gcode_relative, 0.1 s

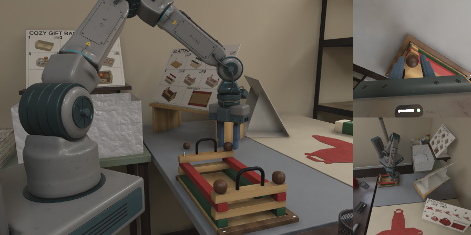R 462 -229 104, 0 -1 -100, -13 -99 1, 36. Base. Camera -311 -479 350, 86 47 -20, 48 -88 -2

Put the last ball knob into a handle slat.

G91 G1 X-0.4 Y0.9 Z2.3
